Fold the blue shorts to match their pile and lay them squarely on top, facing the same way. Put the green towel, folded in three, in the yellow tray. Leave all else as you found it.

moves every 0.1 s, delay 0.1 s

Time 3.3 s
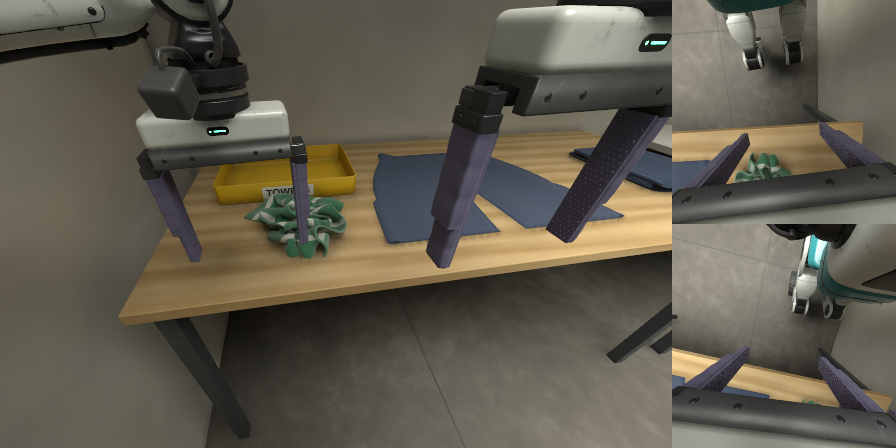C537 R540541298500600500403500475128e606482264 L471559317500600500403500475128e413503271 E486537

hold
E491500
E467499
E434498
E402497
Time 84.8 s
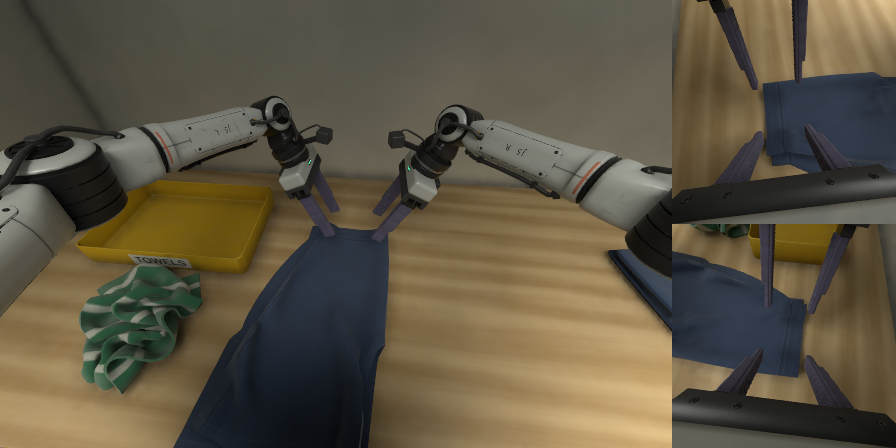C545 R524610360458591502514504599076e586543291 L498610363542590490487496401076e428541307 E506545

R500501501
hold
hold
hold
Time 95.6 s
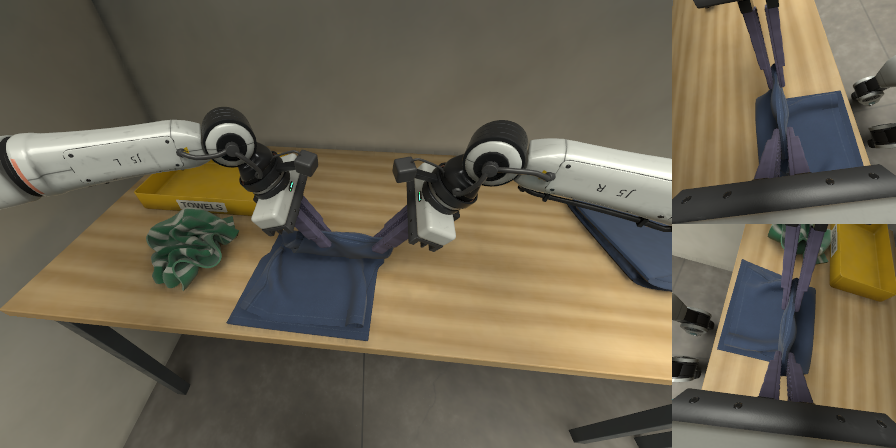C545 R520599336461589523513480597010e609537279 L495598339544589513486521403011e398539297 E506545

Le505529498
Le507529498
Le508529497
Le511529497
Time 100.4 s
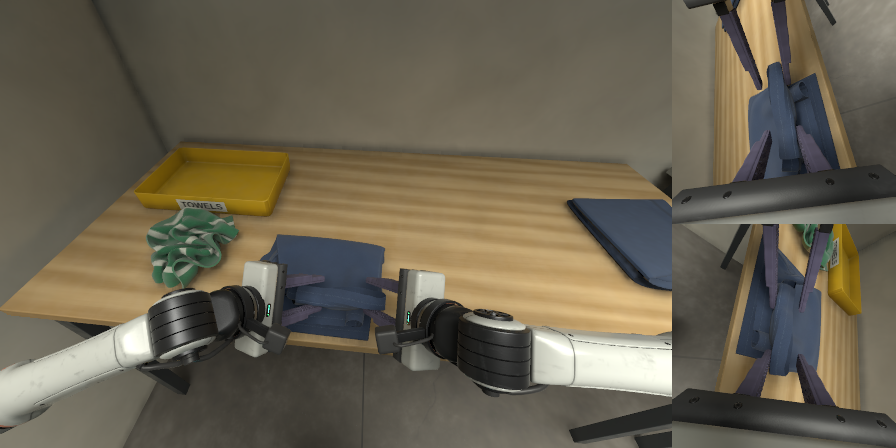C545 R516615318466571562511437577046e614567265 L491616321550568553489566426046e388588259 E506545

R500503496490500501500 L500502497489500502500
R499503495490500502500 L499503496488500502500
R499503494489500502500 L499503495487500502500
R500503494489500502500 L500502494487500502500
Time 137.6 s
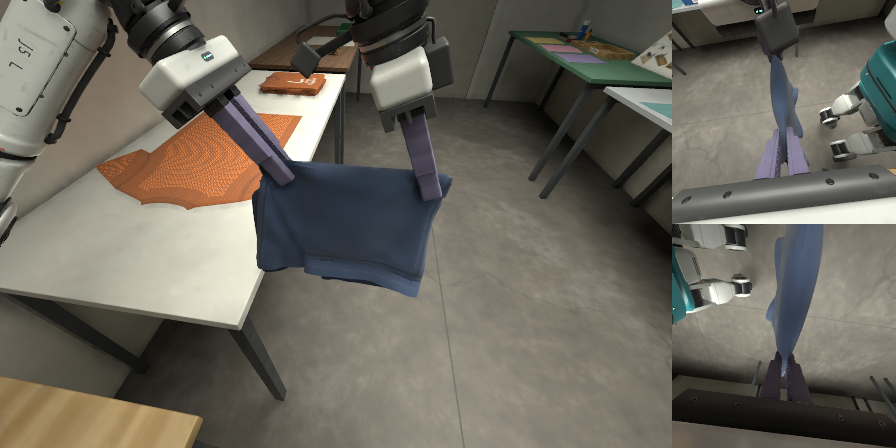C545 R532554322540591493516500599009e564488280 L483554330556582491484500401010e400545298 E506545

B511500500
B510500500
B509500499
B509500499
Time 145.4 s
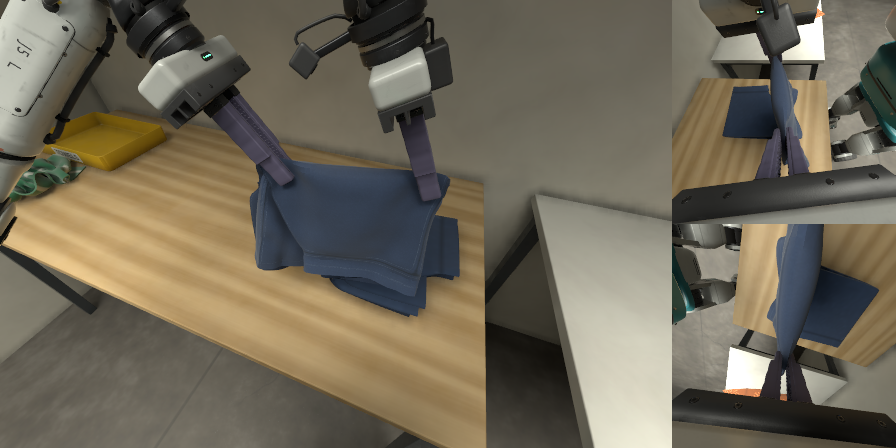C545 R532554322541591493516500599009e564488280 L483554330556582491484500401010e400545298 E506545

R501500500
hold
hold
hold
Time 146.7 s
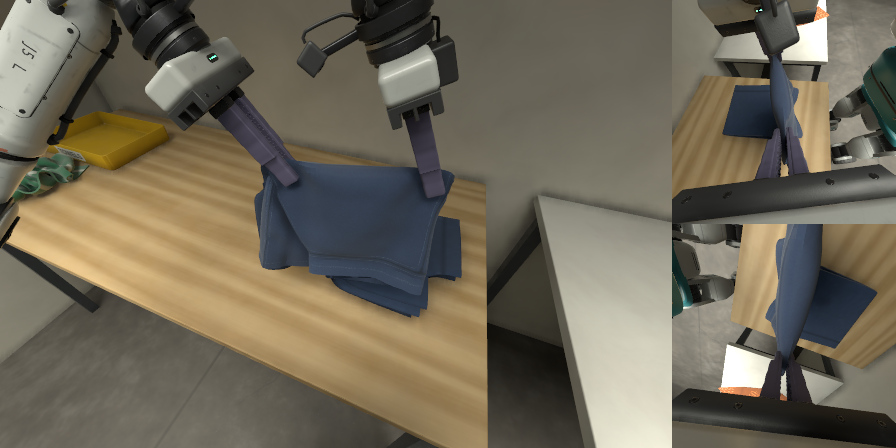C545 R534554323541591494513501599009e566488281 L485554330557582492487499401010e401545298 E506545

R522500522498487499500 L521500498497487499500
R522501521498487499500 L521500499498487499500
R521501520497488499500 L522500499498487499500
R520500520497488499500 L521500498497487499500
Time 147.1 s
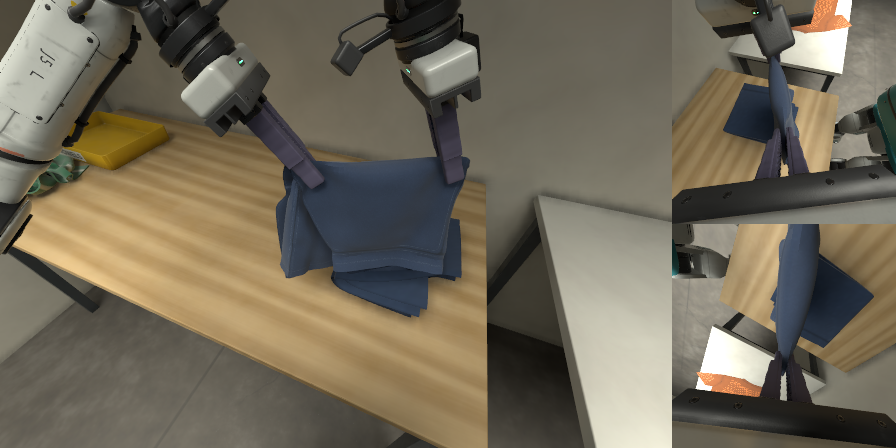C545 R544555333542591498493505600008e570491282 L495554329558582500507495400010e404545300 E506545

R519501520498487499500 L521501498497488499500
R518501519498487499500 L522501499497488499500
R517501519498487500500 L522501499497487499500
R516502518498487500500 L522501499498487499500
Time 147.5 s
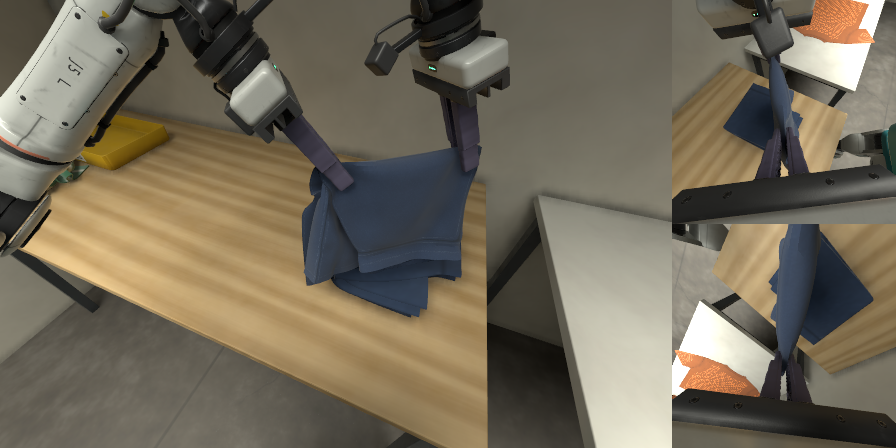C545 R551555341543590502477509597008e573494283 L503554329558581506523491403010e408544302 E506545

R515502517498487499500 L521502498498488499500
R515501517497488499500 L521502498497488499500
R513502516497488499500 L522501499497487499500
R512502516498487499500 L523501499497487499500
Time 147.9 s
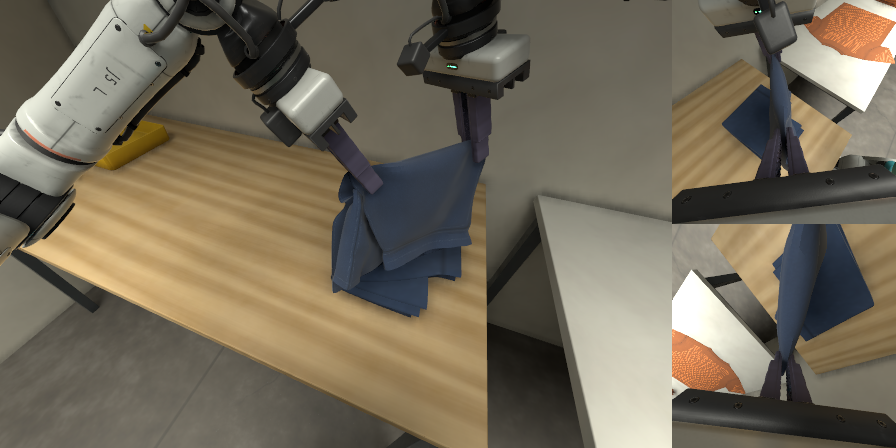C545 R559556349542590506457514589008e575496284 L514556328557581515543487411010e415543305 E506545

R512502515499487498500 L523502498498488499500
R511502514499487498500 L523502499499487498500
R510502514498487498500 L523502499499487497500
R510503514498487498500 L523502499498488497500
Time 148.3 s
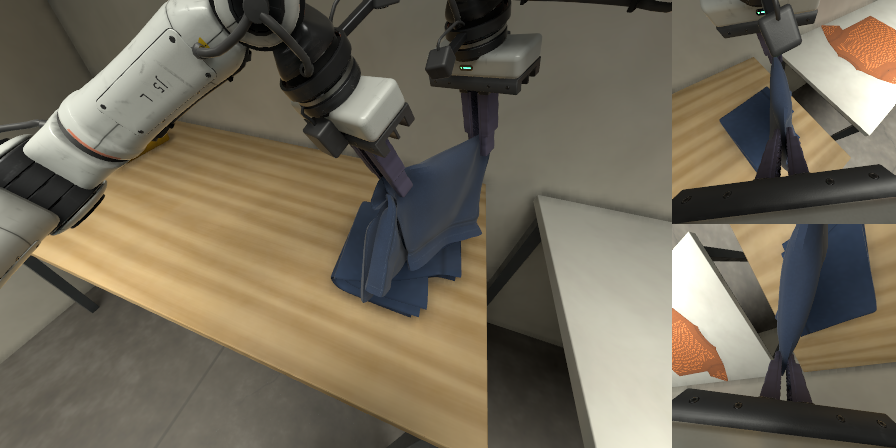C545 R564557356543590512441517579008e577498285 L525557327554581523559483421010e423540307 E506545

R510503514499488498500 L523503499498488497500
R510503513499488497500 L523504499498487498500
R509504512498487497500 L524504498499487498500
R508505512498487498500 L524504498499487498500
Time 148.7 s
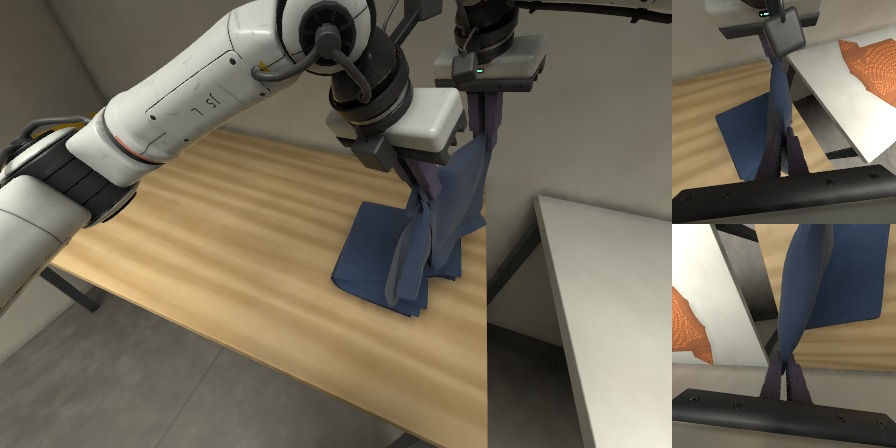C545 R569559362543589518428521566008e579500286 L535558327552580531572478434010e433539309 E506545

R508505512499487498500e504500500 L524504499498487497500
R507505512499487498500 L524505499498488497500
R506504511499487498500 L524505499499488497500
R506505510498488498500 L524505499499487498500
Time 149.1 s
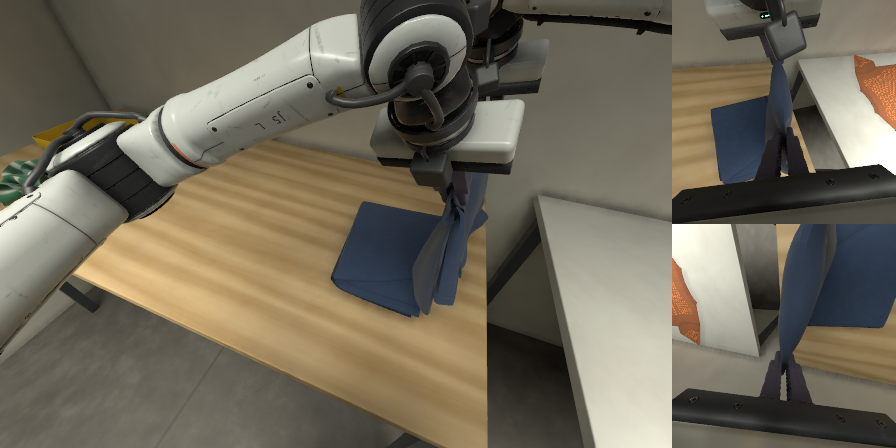C545 R572561368542588524417526550008e581501286 L546561327548579538583474450010e445538309 E506545

R505506509498488498500 L524506499499487498500
R504505509499488498500 L524505499499488497500
R503504507499490498500 L520504498499490498500
R501503505499493498500 L514502498499493498500
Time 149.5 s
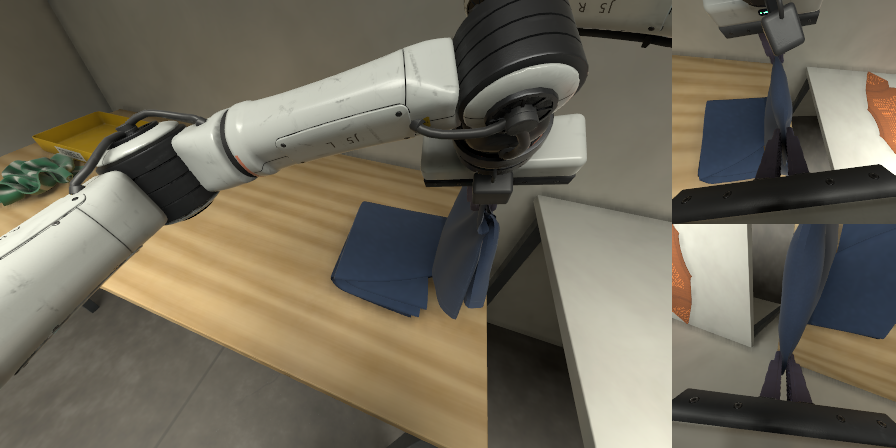C545 R575564371540587528411529535008e583503286 L555563326543578545589471465010e458537307 E506545

R500501502500496499500 L506501499
R500500501 L501501500
L500500500500500500500
hold
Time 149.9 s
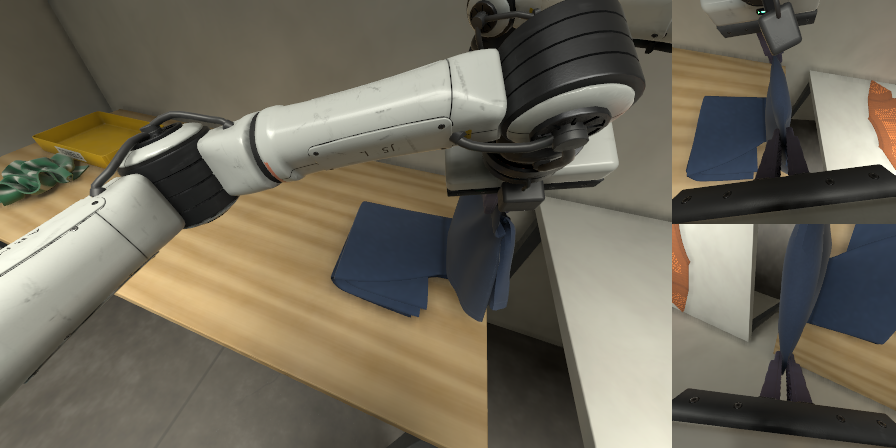C545 R575565373539587531409531527008e584504286 L560564326541578548591469473009e463536305 E506545

hold
hold
hold
hold
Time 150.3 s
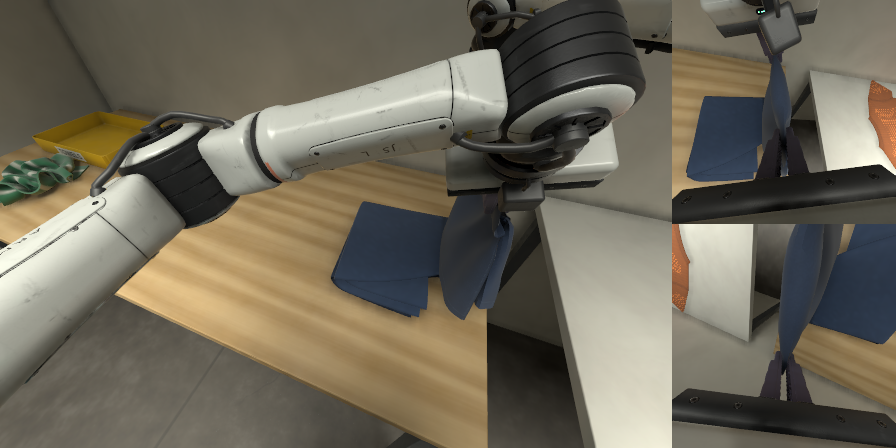C545 R575565373538587531409531527008e584504286 L560564326541578548591469473009e463536305 E506545

hold
hold
hold
hold
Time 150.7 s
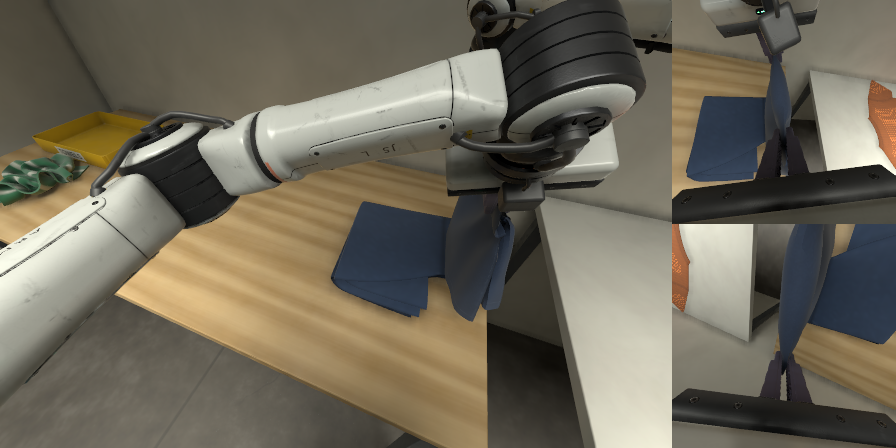C545 R575565373539587531409531527008e584504286 L560564326541578548591469473009e463536305 E506545

hold
hold
hold
hold
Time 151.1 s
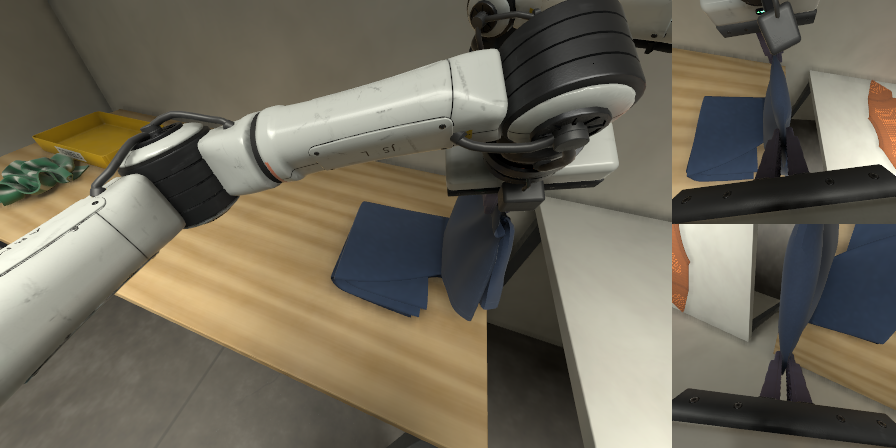C545 R575565373538587531409531527008e584504286 L560564326541578548591469473009e463536305 E506545

hold
hold
hold
hold
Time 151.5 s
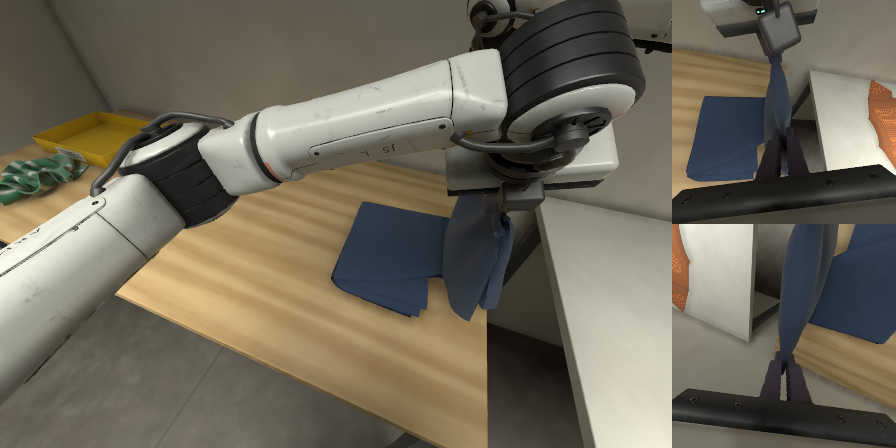C545 R575565373539587531409531527008e584504286 L560564326541578548591469473009e463536305 E506545

hold
hold
hold
hold
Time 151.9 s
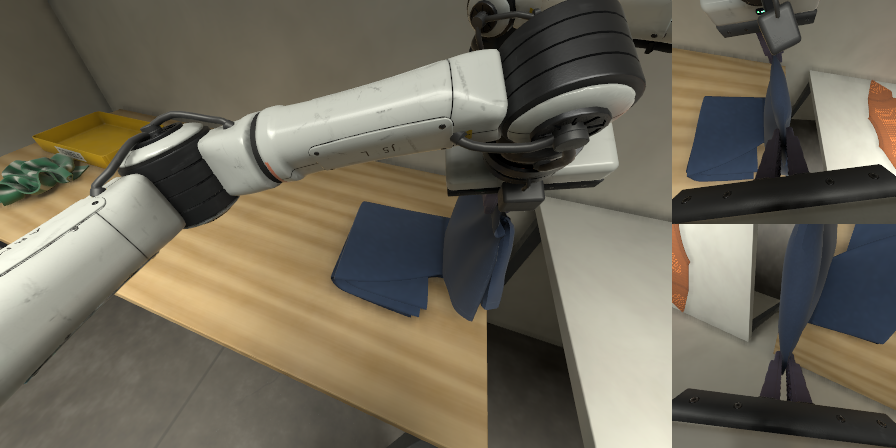C545 R575565373538587531409531527008e584504286 L560564326541578548591469473009e463536305 E506545

hold
hold
hold
hold
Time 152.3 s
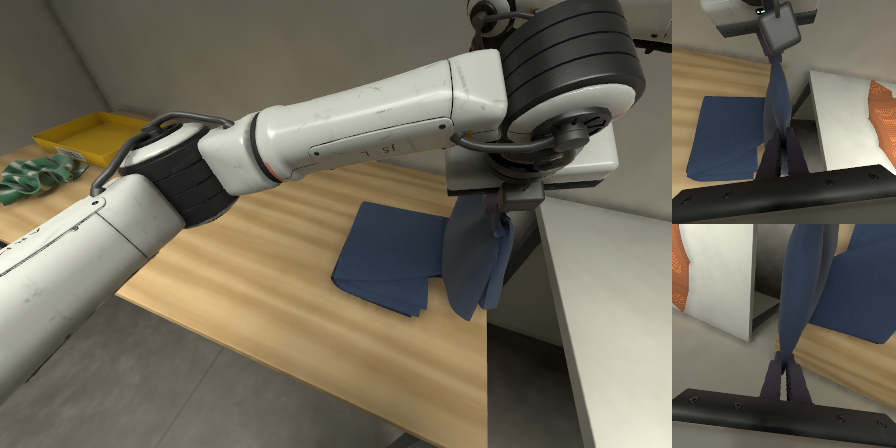C545 R575565373539587531409531527008e584504286 L560564326541578548591469473009e463536305 E506545

R501504499 L501504499
R503509499499500500500 L502508499
R503513499 L502513499
R502515499 L502515500
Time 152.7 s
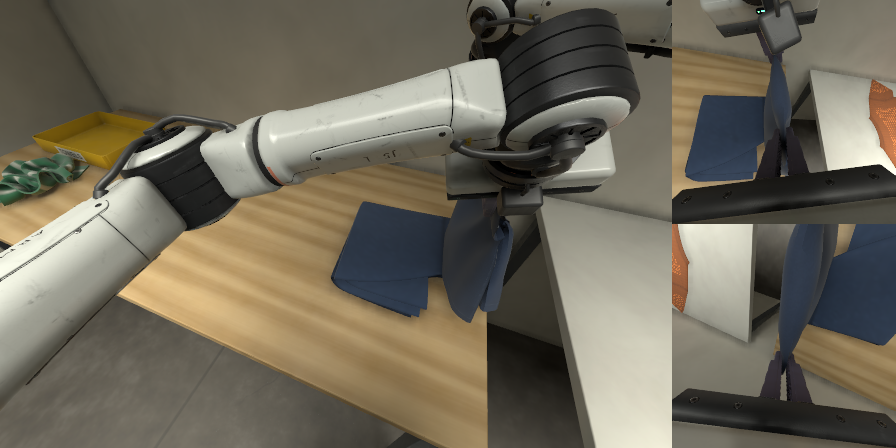C545 R576567373539587531409531527008e585505286 L561566326541578548591469473009e463537305 E506545

R500515500 L500514500
R498513501 L497513500499500500500
R493511502 L492511502
R488509504 L488509504
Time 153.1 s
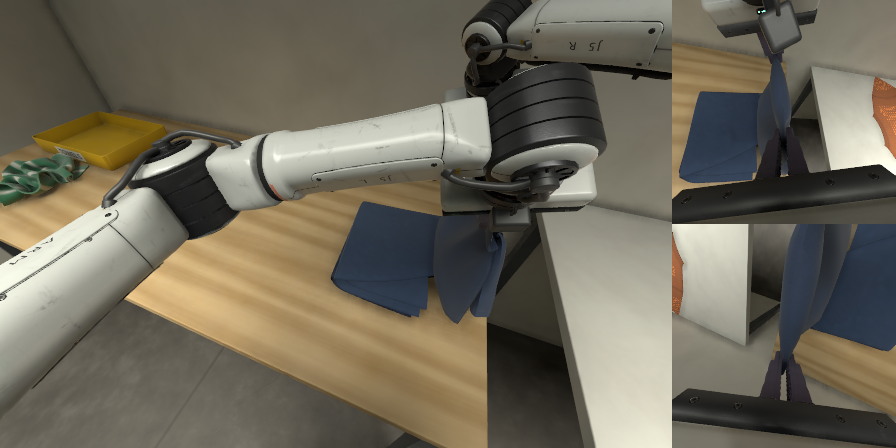C545 R576573373538587530409531527008e585507287 L561572326541578547591469473009e462541306 E506545

R484508505 L484508505
R482507506 L482508506
R482507506 L482508506
R483509505 L484509505
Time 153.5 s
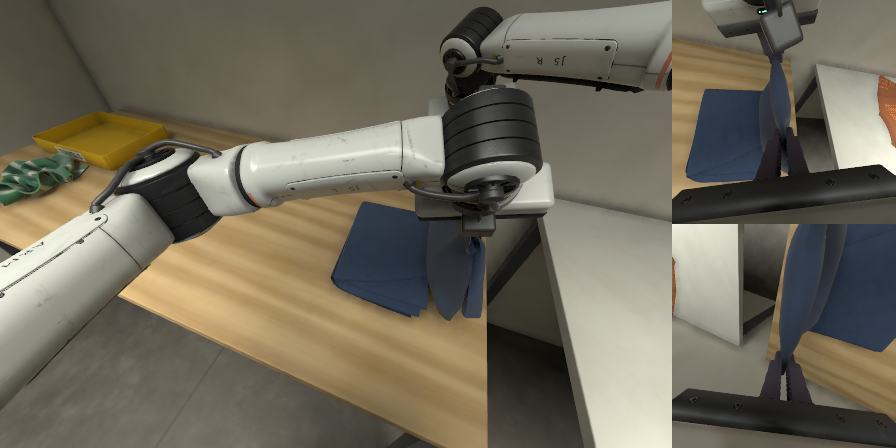C545 R570577375539587530409531527008e580510290 L554576328541578547591469472009e455544307 E506545

R485510505 L485510504500499501500
R487510505501500501500 L486510504500499502500
R488511504501500502500 L487511504500500502500
R488511504 L488512504500500502500
